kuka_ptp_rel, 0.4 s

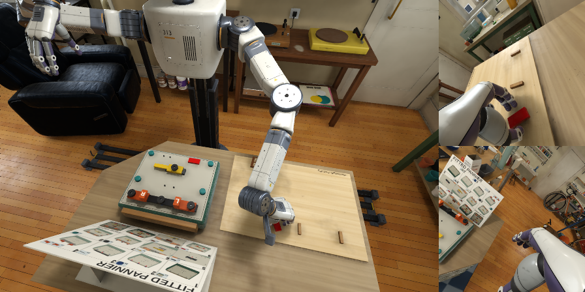R joints 113 69 -67 128 -88 101 -122, 408 -265 451, 0 0 -100, 100 0 0, 96, tips 15 -12 123, 21 106 124, 4 106 125, -13 107 122, -28 104 102. L joints 73 37 -97 50 61 -92 130, 611 463 31, -1 0 -100, 36 -93 -1, 36, tips 16 -21 124, 24 -72 126, 6 -73 125, -10 -41 66, -22 -39 60. Torso joints 787. Base. Camera 889 315 772, -61 -13 -78, -21 98 -1

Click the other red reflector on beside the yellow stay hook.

R: PTP_REL {A1 -0.10, A2 -0.33, A3 -0.15, A4 -0.25, A5 -0.22, A6 -0.02, A7 0.02}
L: PTP_REL {A1 -0.99, A2 -1.08, A3 0.14, A4 -2.24, A5 -0.15, A6 1.14, A7 -0.62}
L: GRIP(11.4)
L: SET_thumb({thumb_x -0.1, thumb_y -10.8, thumb_z 0.1})
L: SET_index({index_x 0.0, index_y 11.2, index_z 0.2})
L: SET_middle({middle_x 0.0, middle_y 11.9, middle_z 0.1})
L: SET_ring({ring_x 0.0, ring_y 1.2, ring_z 0.2})
